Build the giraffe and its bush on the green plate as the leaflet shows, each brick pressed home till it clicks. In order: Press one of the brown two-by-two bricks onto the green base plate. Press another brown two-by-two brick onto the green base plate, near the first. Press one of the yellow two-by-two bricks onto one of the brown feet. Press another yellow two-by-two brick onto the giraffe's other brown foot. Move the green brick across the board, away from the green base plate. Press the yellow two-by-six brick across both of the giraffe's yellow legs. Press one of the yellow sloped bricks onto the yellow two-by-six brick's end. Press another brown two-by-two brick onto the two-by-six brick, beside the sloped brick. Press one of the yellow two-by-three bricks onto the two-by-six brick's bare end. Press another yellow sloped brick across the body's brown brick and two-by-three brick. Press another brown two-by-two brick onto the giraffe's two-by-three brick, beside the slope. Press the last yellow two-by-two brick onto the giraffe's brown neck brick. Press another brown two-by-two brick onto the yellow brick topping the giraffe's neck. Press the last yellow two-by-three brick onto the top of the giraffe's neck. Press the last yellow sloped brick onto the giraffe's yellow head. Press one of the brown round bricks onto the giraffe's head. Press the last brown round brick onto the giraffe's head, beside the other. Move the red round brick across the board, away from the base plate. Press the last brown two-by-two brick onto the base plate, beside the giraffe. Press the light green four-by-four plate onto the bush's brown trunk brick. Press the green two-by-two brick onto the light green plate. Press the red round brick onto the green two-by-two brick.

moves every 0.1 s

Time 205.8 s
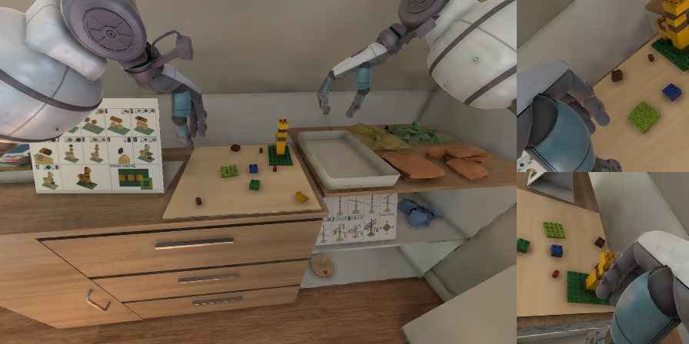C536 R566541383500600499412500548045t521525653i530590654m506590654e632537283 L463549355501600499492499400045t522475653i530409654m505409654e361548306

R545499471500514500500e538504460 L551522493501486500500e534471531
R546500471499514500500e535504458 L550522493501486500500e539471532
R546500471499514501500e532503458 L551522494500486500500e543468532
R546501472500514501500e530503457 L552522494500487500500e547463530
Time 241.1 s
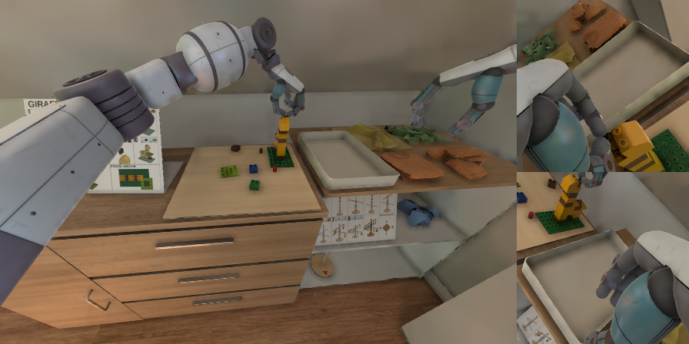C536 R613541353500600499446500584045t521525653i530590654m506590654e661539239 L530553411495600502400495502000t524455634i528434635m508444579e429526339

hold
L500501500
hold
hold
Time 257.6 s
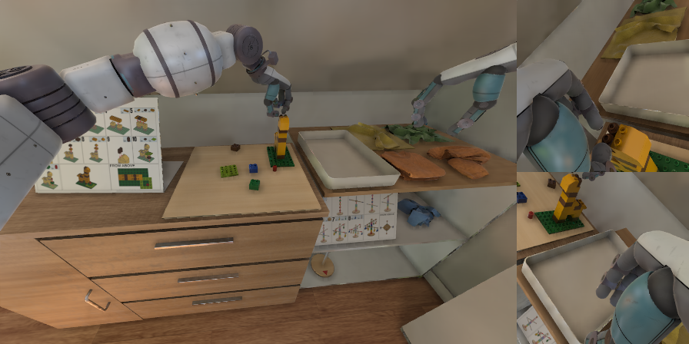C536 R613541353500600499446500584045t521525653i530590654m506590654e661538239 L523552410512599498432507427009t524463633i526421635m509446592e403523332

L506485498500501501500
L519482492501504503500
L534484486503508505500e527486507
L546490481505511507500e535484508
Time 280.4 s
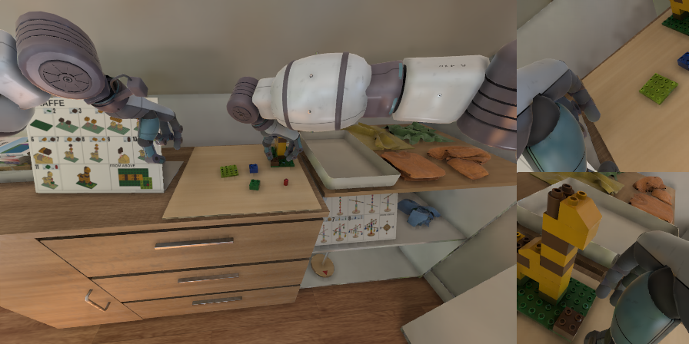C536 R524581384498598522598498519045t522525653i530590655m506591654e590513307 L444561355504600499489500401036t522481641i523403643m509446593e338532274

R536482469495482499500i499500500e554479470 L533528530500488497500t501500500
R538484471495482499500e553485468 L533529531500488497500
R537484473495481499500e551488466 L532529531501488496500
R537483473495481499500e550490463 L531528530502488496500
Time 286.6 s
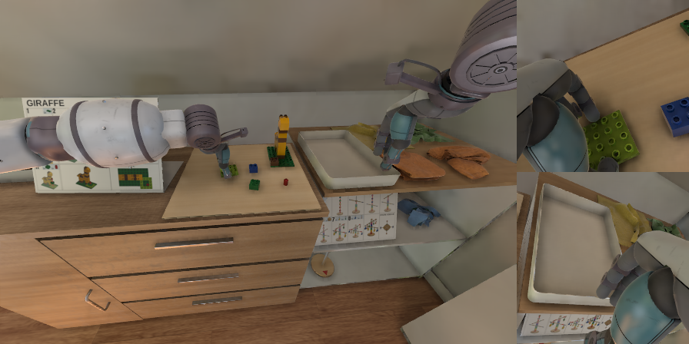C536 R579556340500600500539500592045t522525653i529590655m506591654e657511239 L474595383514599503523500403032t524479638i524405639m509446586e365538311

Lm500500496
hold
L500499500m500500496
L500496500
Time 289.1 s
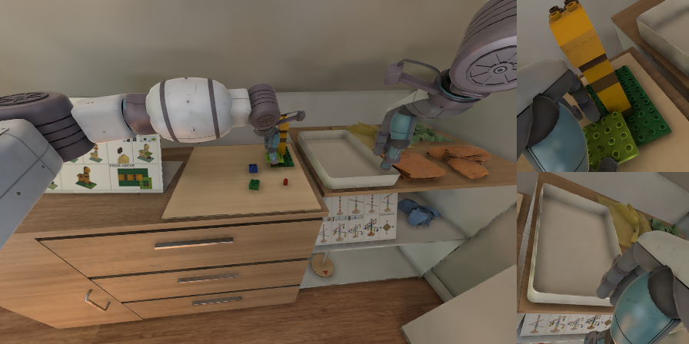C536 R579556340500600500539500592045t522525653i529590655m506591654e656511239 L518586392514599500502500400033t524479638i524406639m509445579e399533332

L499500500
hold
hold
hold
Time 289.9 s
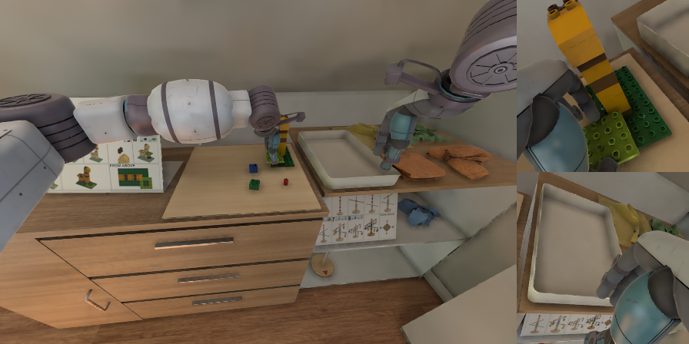C536 R579556340500600500539500592045t522525653i529590655m506591654e657511239 L518587393514599501502501400033t524479638i524406639m509445579e399534332

L500502502
L500503501
hold
L500501500
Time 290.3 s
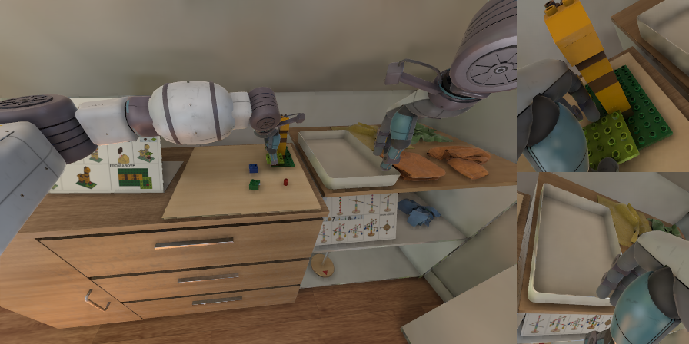C536 R579556340500600500539500592045t522525653i529590655m506591654e657511239 L518588394514599501502501400033t524479638i524406639m509445579e399535332

hold
hold
L499501500
hold
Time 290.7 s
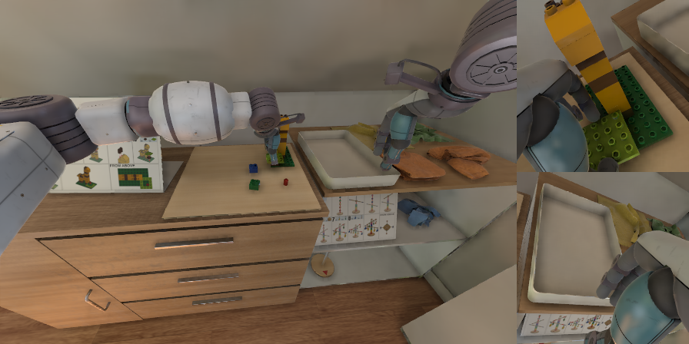C536 R579556340500600500539500592045t522525653i529590655m506591654e657511239 L518588394514599501503501400033t524479638i524406639m509445579e399535332

hold
L500501500
L500503500
L500504500
L500506500
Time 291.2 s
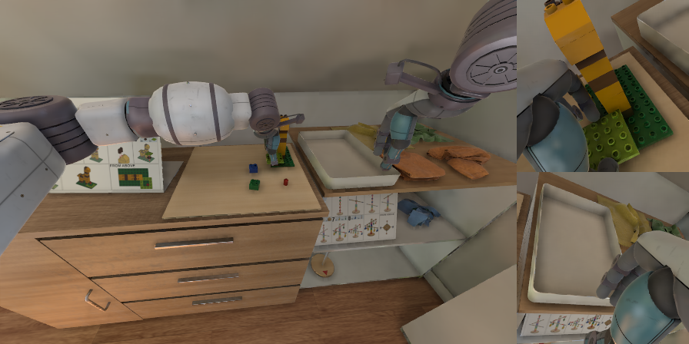C536 R579555340500600500539500592045t522525653i529590655m506591654e657511239 L518588394514599501503501400033t524479638i524406638m509445579e399535332

L500507500499500500500
L500508500
L500509500
L500511500
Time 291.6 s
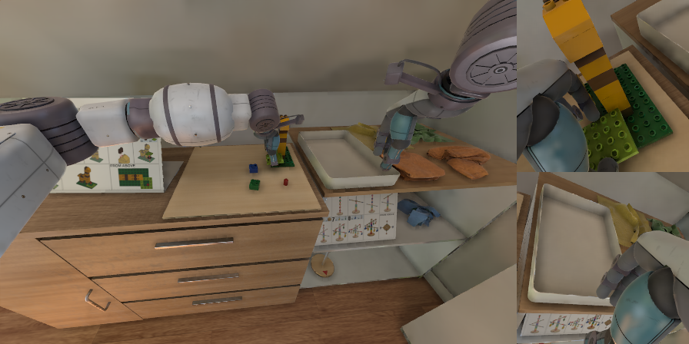C536 R579555340500600500539500592045t522525653i529590655m506591654e657511240 L518589394515599501503500400033t524479637i524405638m509445579e399536332

L500512500t499494499i500505500
L500513500t499495500i500504500m500500502
hold
L500501501500500500500t500496500i501505499m500500503
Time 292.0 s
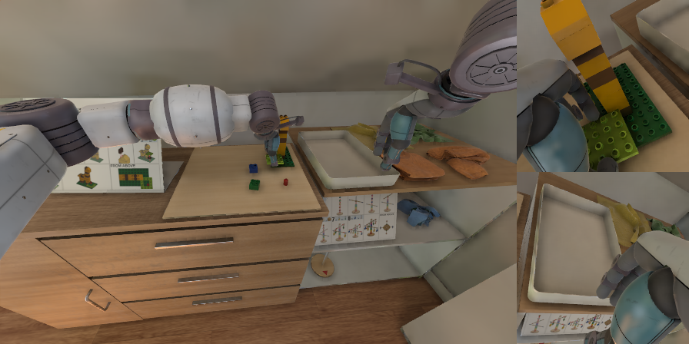C536 R579555340500600500539500592045t522525653i529590655m506591654e657511240 L518590394515599501503501400033t524479637i524405638m509445580e399536332

hold
hold
hold
hold
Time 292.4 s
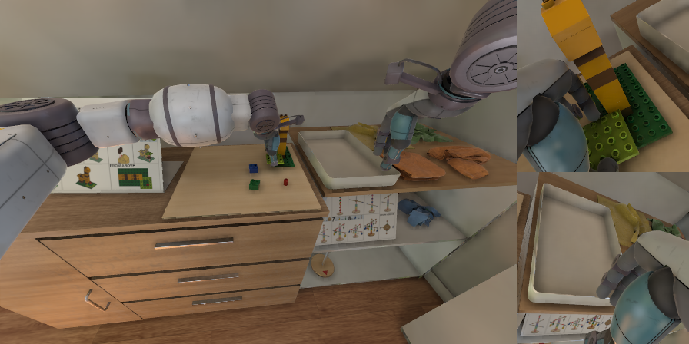C536 R579555340500600500539500592045t522525653i529590655m506591654e657511239 L518589394515599501503501400034t524479637i524405638m509445582e399536332

L500502500
Li500504500m500500501
L500502499499500501500t500498500i500501500
Lt500500501i500500501m500500499
Lt500501502i500499502m500500499
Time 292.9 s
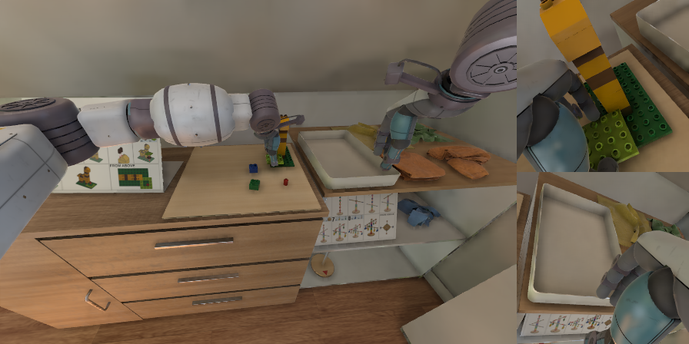C536 R579555340500600500539500592045t522525653i529590655m506591654e657511239 L518589394514599500503500400034t524479638i524405638m509445582e400536332

Lt499502502
Lt497502503i499498503
Lt498504505i499498505
Lt497504507i499498507
Lt499503505i499497506
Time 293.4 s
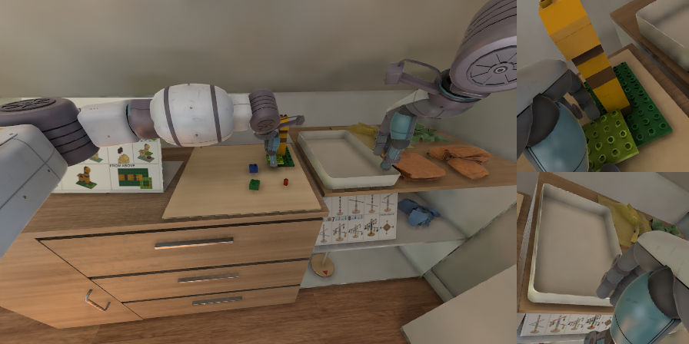C536 R579556340500600500539500592045t522525653i529590655m506591654e657511239 L518590394514599500503500400041t521484644i523401644m509445582e400536332

Lt500500502i499498504
Lt501499500i499499501
Lt501499499i500501499m500501505
Lm500500507
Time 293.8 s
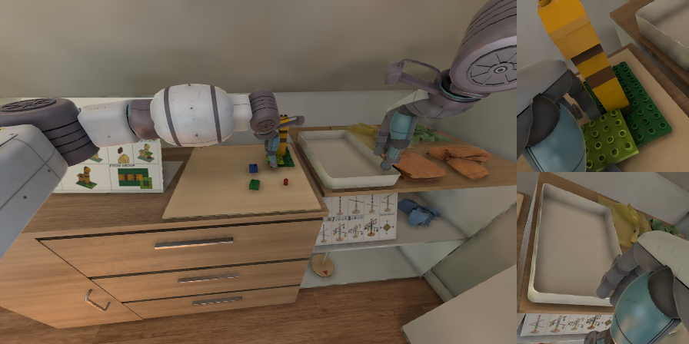C536 R579555340500600500539500592045t522525653i529590655m506591654e657511239 L518590394514599500502500400041t522484646i522399648m509445583e400536332

Li500501499m500501508
L500498500m500500505
L500493500
L498487500
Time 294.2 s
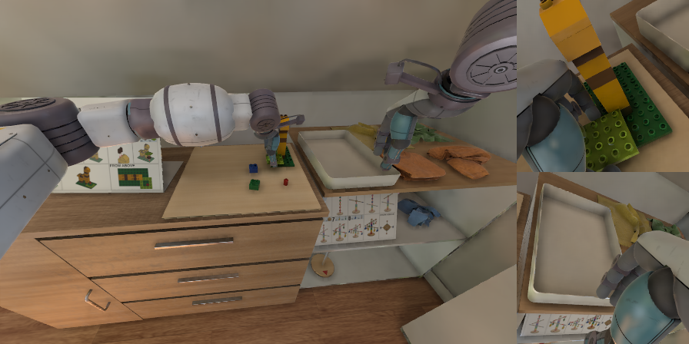C536 R579556340500600500539500592045t522525653i529590655m506591654e657511239 L518589394514599500503500400040t522484645i522400647m509446591e400536332

L487483494
R498501500 L474480487500500501500m500500501e475490488
R484505503500499501500 L462481480500499502500m500500502e467488483
R467510507501497502500 L456482477500499503500e462490479
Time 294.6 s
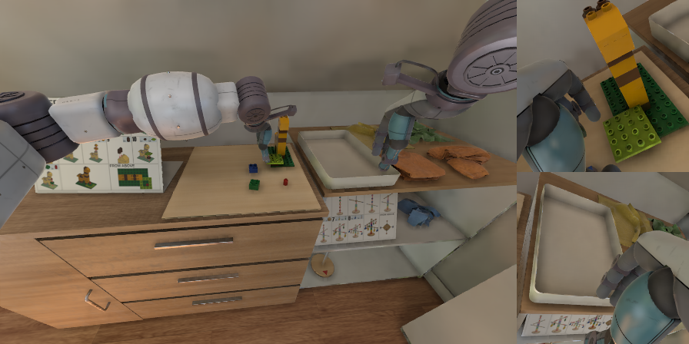C536 R577556340499600500538500592045t522525653i529590655m506591654e656510241 L508581389513599501503500400040t522484645i522400647m509446592e390532328

R456514510501496503500 L454484476499500503500e460492476
R452516511501497503500 L454485476499500503500e461491474
R451517511501497503500 L454485475
R451516511502496503500 L454483474499500503500
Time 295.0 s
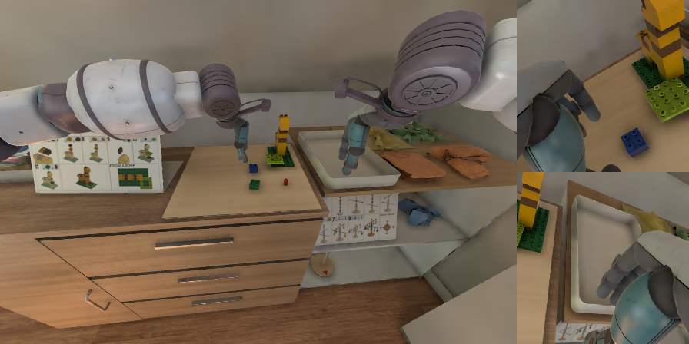C536 R560562344496600501534501594045t522525653i529590655m506591654e649509255 L491575380510600501504501400040t522484645i522400647m509446593e374529317

R451516511502496504500e477500535 L454484474498500503500
R451516511501496504500e475500535 L454484475499500503500
R451516511501496504500e473502535 L454484475499500503500
R451517511501496504500e472506535 L454484475499500503500
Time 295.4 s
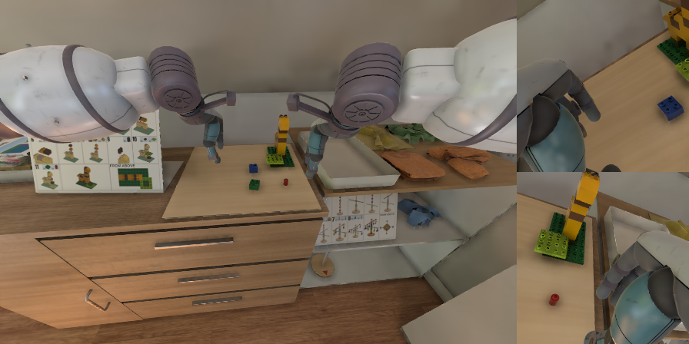C536 R537570350490600502528500596045t522525653i529590655m506591654e638510271 L469568369506600501504501400040t522484645i522400647m509446593e358528303

R451517511502496504500e472506533 L454484474498499503500
R451516511502496504500 L454483474498499503500
R452517510501496504500 L455484475499500503500
R453516511501497504500e471511529 L456485476499500503500
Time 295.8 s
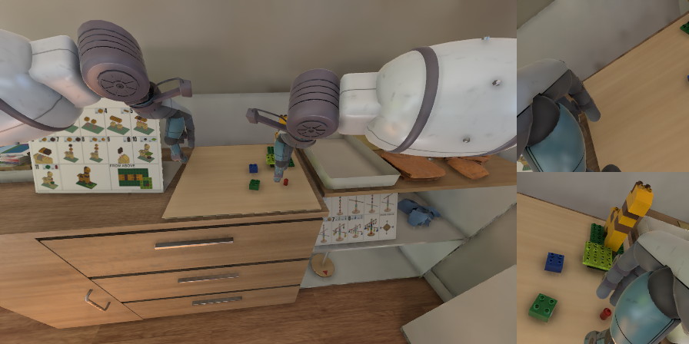C536 R516577355485599503522500597045t522525653i529590655m506591654e626514285 L449561358502600501504501400040t522484645i522400647m509446593e345529286

R459515510501497503500e474508524 L461486479
R467513507501498503500e477507519 L467488482499500502500
R481509504501499502500 L481493489
L494497496
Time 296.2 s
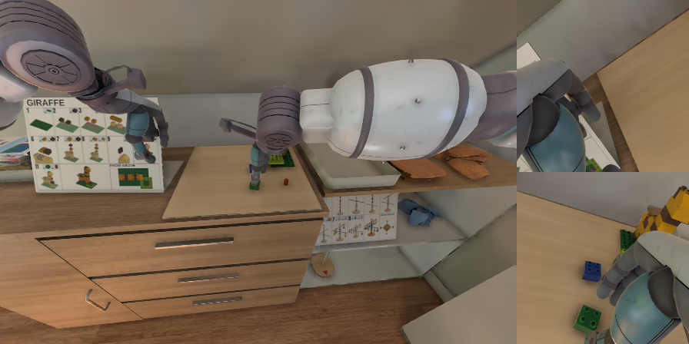C536 R502582359482598504520500598045t522525653i529590655m506591654e617516294 L436556351500600501504501400040t522484645i522400647m509446593e337531273

hold
hold
R498507505
R494514509
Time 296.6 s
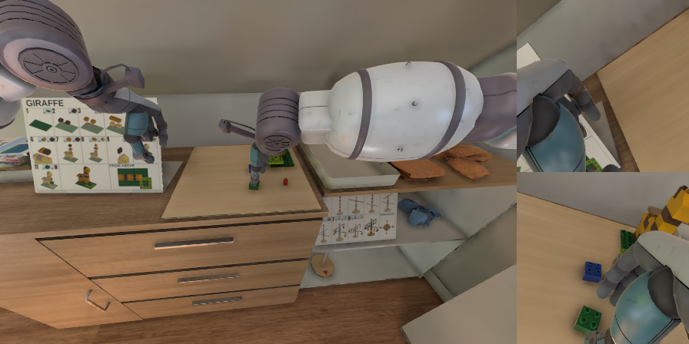C536 R501583359481598504520500598045t522525653i529590655m506591654e616517294 L436556351499600500504500400040t522484645i522400647m509446593e337531273

R495519509
R498518505
R500515502500500501500 L500500500
R500512500e500506501
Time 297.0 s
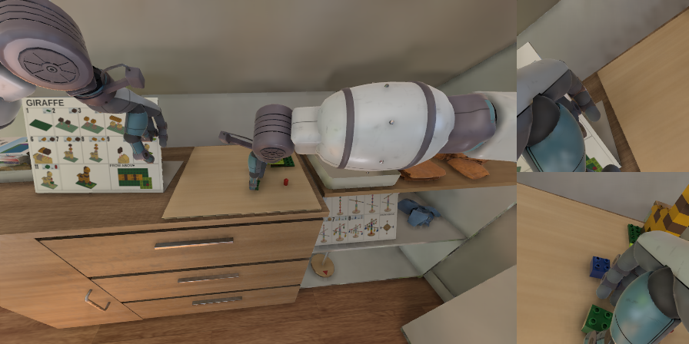C536 R500590362481598503519500598045t522525653i529590655m506591654e614522296 L436556351499600500504500400040t522484645i522400647m509446593e337531273

R500507500
hold
R500501500
hold
Rt500502500i500498500m500499500
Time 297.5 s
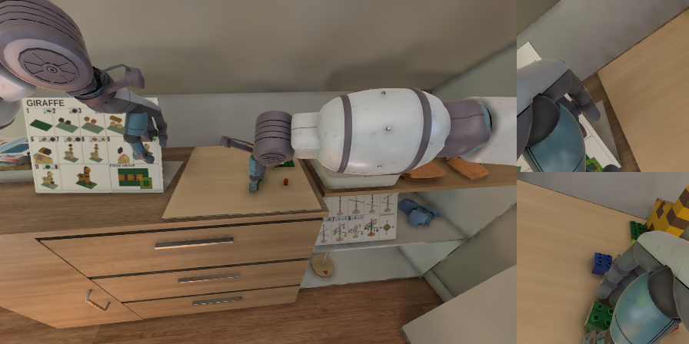C536 R500592362481598504519500598045t522525653i529590655m506591654e614523296 L436556351499600500504500400040t522484645i522400647m509446593e337531273

Rt500505500i500495500m500496500
hold
Rt500504500i500495500m500496500
Rt500504500i500495500m500496500
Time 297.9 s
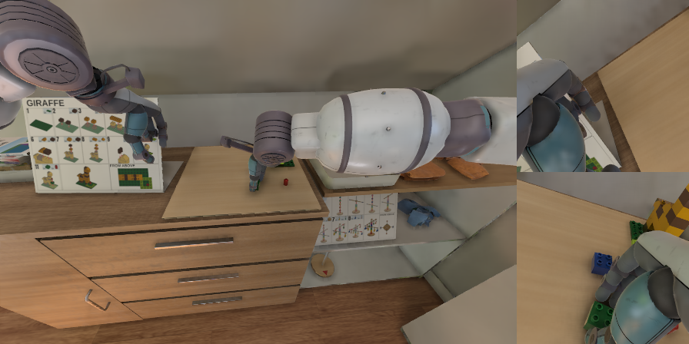C536 R500592362481598504519500598036t522530653i529585655m506587654e614523296 L436556351499600500504500400040t522484645i522400647m509446593e337531273

Ri500495500m500496500
Rt499504500i500495500m500496500
Rt499504500i500498500m500496500
Rt500499500i501500500m500496500
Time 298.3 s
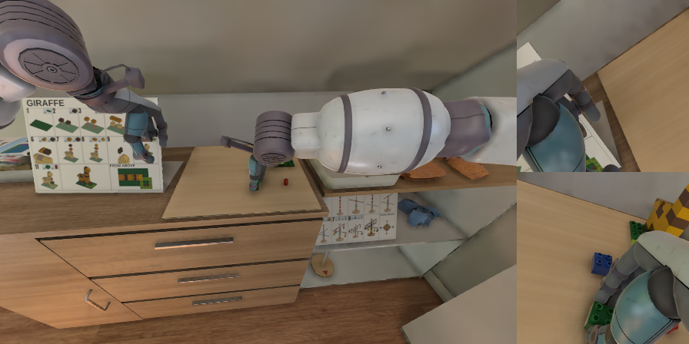C536 R500592362481598504519500598029t521532653i529581655m506582654e614523296 L436556351499600500504500400040t522484645i522400647m509446593e337531273

Rt500501499i500498499m499500500
Rt501512497i500491498m500498499
Rt502525493i499484495m500495497
R500499500t503531490i500480493m500491496
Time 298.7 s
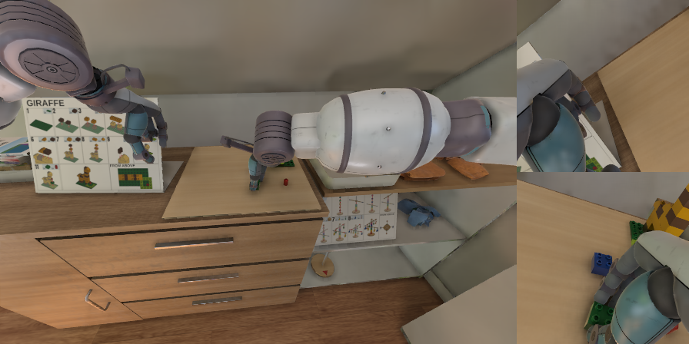C536 R500592362481598504519500598027t521533653i530580655m506581654e614523296 L436556351499600500504500400040t522484645i522400647m509446593e337531273

R500494500
R500488500
R500483500
R500481500m501491497e499488498
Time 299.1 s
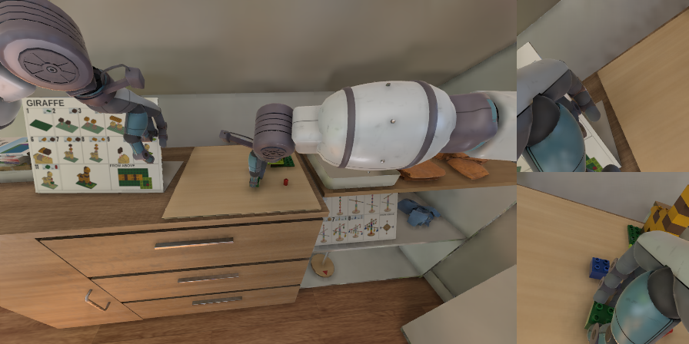C536 R500588362481598504519500598026t521534653i530580654m505581654e615521296 L436556351499600500504500400040t522484645i522400647m509446593e337531273

R500486500
hold
hold
hold
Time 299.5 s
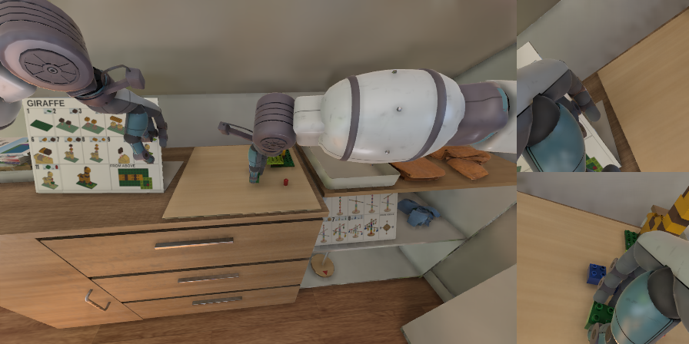C536 R500585362481598504519500598026t521534653i531580654m506581654e615519295 L436556351499600500504500400040t522484645i522400647m509446593e337531273

R503497505500507500500
R506494509500514500500
R507494511500517500500e488493506
R507496512500518500500e486493507
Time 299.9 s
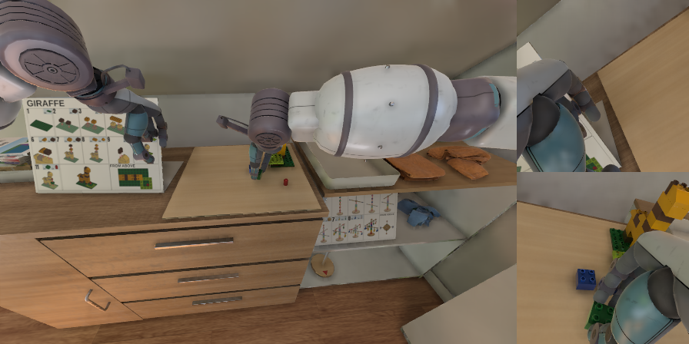C536 R502583365481598506535500594026t521534653i531580654m506581654e612517297 L436556351499600500504500400040t522484645i522400647m509446593e337531273

R508496513500519499500e484493508
R508497512500519499500e485495508
R508497512501519499500e485497508
R507496512501519499500e484496508
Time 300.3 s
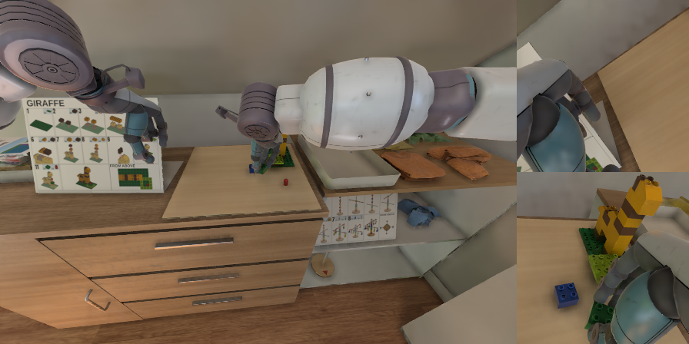C536 R506581370484598512559500581026t521534653i531580654m506581654e606516300 L436556351499600500504500400040t522484645i522400647m509446593e337531273

R507498512500519499500e482498509
R507497513500518499500e482496508
R507497513500518500500
R508497513500518500500
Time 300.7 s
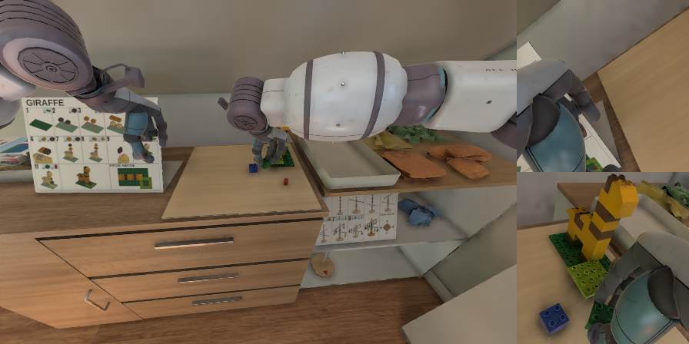C536 R509580376488598516578500562026t521534653i531580654m506581654e599514303 L436556351499600500504500400040t522484645i522400647m509446593e337531273

R507497512500519499500
R507498512500519499500e480498508
R506498513500518499500e479490506
R507498514500518499500e478483504
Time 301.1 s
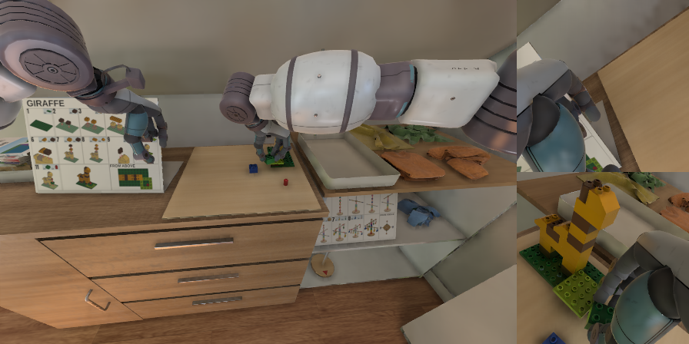C536 R512579380492598518591500542026t521534653i531580654m506581654e591514307 L436556351499600500504500400040t522484645i522400647m509446593e337531273

R507499513500519499500e479491505
R507499513501519499500e480498506
R507501514500518499500e478497506
R506503515500517500500t504528491e475491505
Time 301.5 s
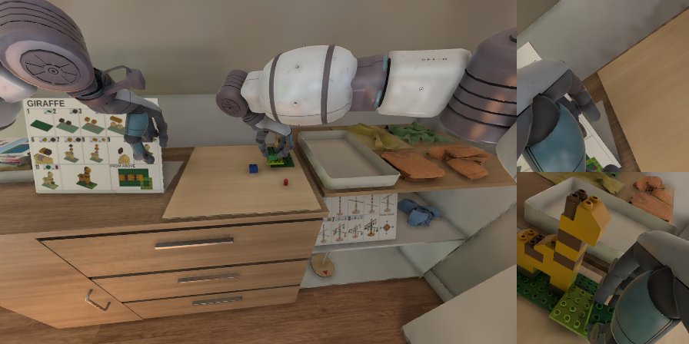C536 R516579387498598520599499512026t521534653i531580654m506581654e582511309 L436556351499600500504500400040t522484645i522400647m509446593e337531273

R506507519500513500500e478496505
R506510521500507499500
R504508514500503500500
R502504505501501500500
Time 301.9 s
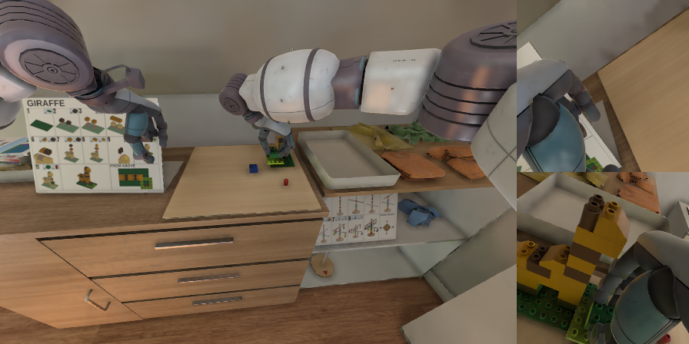C536 R519582394501598519600499499026t521534653i531579654m506581654e576511311 L436556351499600500504500400040t522484645i522400647m509446593e337531273

hold
R500499499
hold
hold
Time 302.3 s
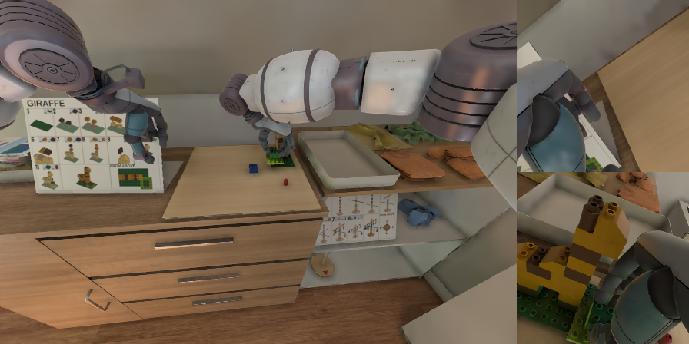C536 R519582394501598520600499499026t521534653i531579654m506581654e576511311 L436556351499600500504500400040t522484645i522400647m509446593e337531273

R500501501
R501502500499500499500
R501503500
R500503500
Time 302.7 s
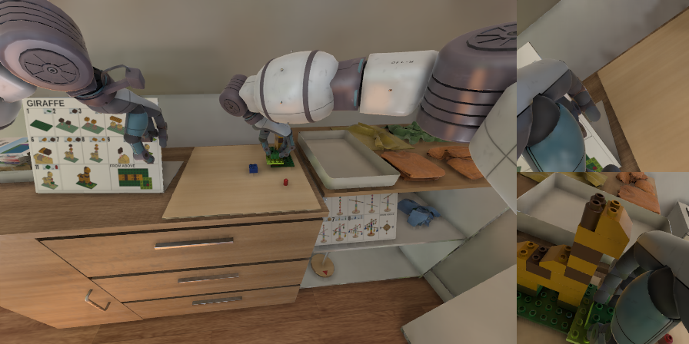C536 R519583394502598520600498499026t521534653i531579654m506581654e575512311 L436556351499600500504500400040t522484645i522400647m509446593e337531273

R500503500
R500502499
hold
hold
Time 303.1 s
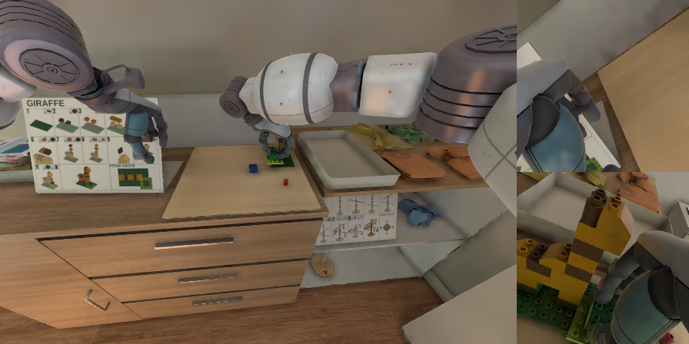C536 R519583394502598520600498499026t521534653i531579654m506581654e576512311 L436556351499600500504500400040t522484645i522400647m509446593e337531273

R501500501
hold
R500500501
R498500501
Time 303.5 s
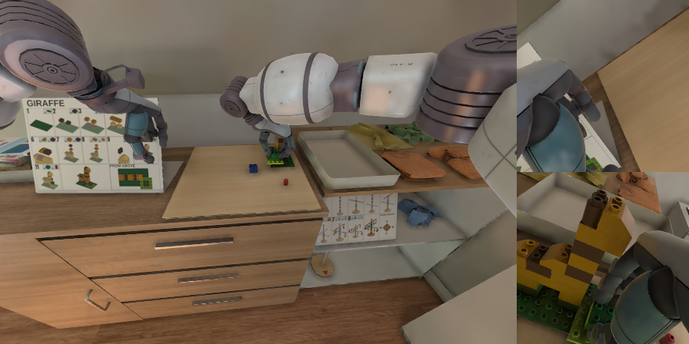C536 R519583394502598520600498499026t521534653i531579654m506581654e576512311 L436556351499600500504500400040t522484645i522400647m509446593e337531273

R498501500t505529491i499480493
R499501499
hold
R501501499
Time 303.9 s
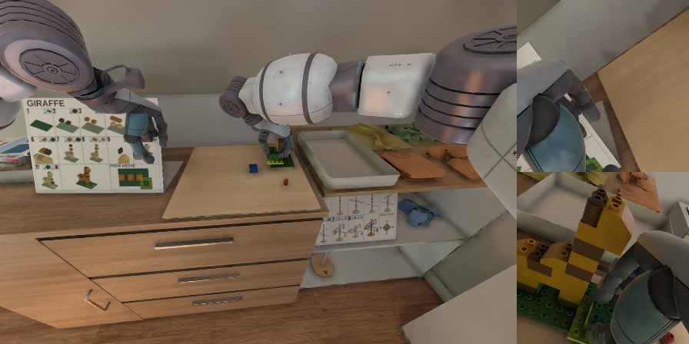C536 R519583394502598520600498499025t522534653i531580654m506581654e575512312 L436556351499600500504500400040t522484645i522400647m509446593e337531273

hold
hold
R500503501
R500505501
R500507501
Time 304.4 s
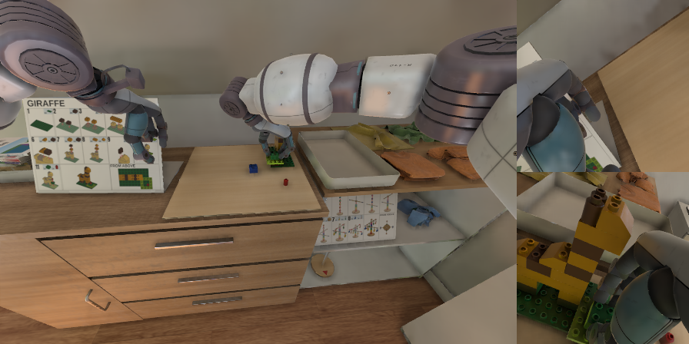C536 R519584394502598520600498499025t522534653i531579654m506581654e576513312 L436556351499600500504500400040t522484645i522400647m509446593e337531273

R500508501
R500510501
R500512501
R500514501t502529490
R500516501
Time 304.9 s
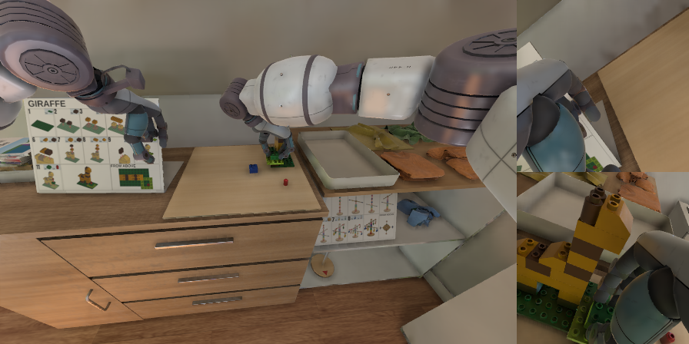C536 R519584395502598521600498499025t523534653i531579654m506580653e576513312 L436556351499600500504500400040t522484645i522400647m509446593e337531274

R500501502
R500501502499500500500
hold
hold
